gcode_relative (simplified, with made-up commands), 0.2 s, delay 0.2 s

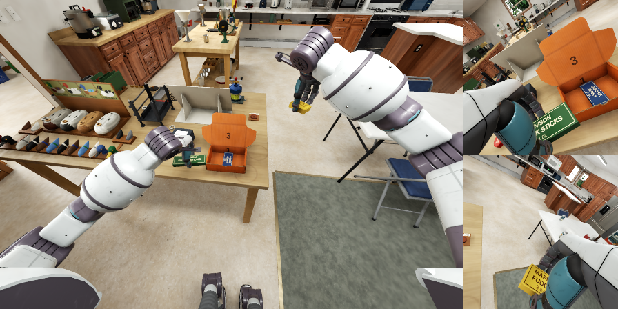R 703 -293 1169, -1 0 -100, 66 -75 0, 44, tips 21 24 153, 30 89 155, 6 88 154. L 568 196 972, 1 1 -100, -100 -7 -1, 47, tips 22 -23 153, 30 -89 155, 6 -90 155. Base. Head 0 50. Camera 119 0 1534, 64 0 -77, 0 -100 0

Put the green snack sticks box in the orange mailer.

T1 G91 G1 X0.0 Y0.0 Z0.0 A0.0 B0.0 C0.0 S28.9
T2 G91 G1 X0.0 Y0.0 Z0.0 A0.0 B0.0 C0.0 S31.7
M100 (base) 0.0 16.7 -1.3
